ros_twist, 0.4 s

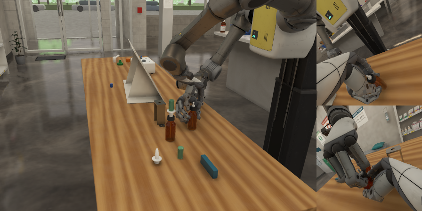R 494 243 54, -17 86 -48, 98 19 0, 31, tips 14 25 134, 25 71 135, 7 74 135, -11 72 131. L 493 242 100, 1 -1 -100, 85 53 0, 35, tips 14 -25 134, 26 -76 135, 7 -76 135, -11 -44 71. Base. Camera 751 1196 500, -11 -92 -38, -99 12 1

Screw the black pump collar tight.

right_twist: {linear: {x: 0.000, y: 0.000, z: 0.000}, angular: {x: 0.00, y: 0.00, z: 0.00}}
right_gripper: {position: 0.016}
right_thumb: {thumb_x: 0.000, thumb_y: 0.000, thumb_z: 0.000}
right_index: {index_x: 0.000, index_y: 0.000, index_z: 0.000}
right_middle: {middle_x: 0.000, middle_y: 0.000, middle_z: -0.002}
right_ring: {ring_x: 0.000, ring_y: 0.000, ring_z: 0.000}
left_twist: {linear: {x: 0.002, y: 0.001, z: 0.000}, angular: {x: -0.01, y: 0.00, z: 1.01}}
left_gripper: {position: 0.035}
left_thumb: {thumb_x: 0.000, thumb_y: 0.000, thumb_z: 0.000}
left_index: {index_x: 0.000, index_y: 0.000, index_z: 0.000}
left_middle: {middle_x: 0.000, middle_y: 0.000, middle_z: 0.000}
left_ring: {ring_x: 0.000, ring_y: 0.000, ring_z: 0.000}
cmd_vel: {linear: {x: 0.000, y: 0.000}, angular: {z: 0.000}}
